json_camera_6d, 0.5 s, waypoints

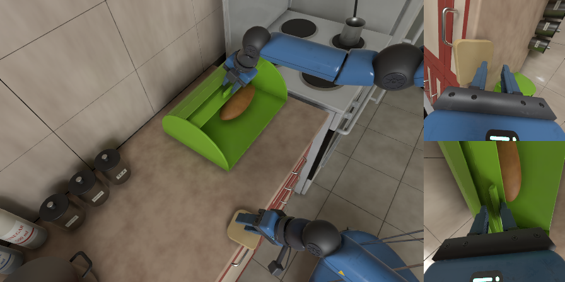R 65 -193 855, -24 30 92, 71 70 -4, 29. L 94 230 699, -62 11 78, -63 -66 -41, 32. Camera 764, -11 -58 -81
{"right": {"position": [0.065, -0.193, 0.855], "rotation": [0.659, -0.650, 0.378, 0.715, 0.698, -0.044], "gripper": 0.029}, "left": {"position": [0.094, 0.230, 0.699], "rotation": [-0.473, 0.741, -0.477, -0.630, -0.663, -0.405], "gripper": 0.032}}

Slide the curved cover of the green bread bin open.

{"right": {"position": [0.061, -0.197, 0.856], "rotation": [0.659, -0.648, 0.381, 0.716, 0.695, -0.058], "gripper": 0.029}, "left": {"position": [0.149, 0.255, 0.683], "rotation": [-0.470, 0.745, -0.473, -0.428, -0.661, -0.617], "gripper": 0.032}}
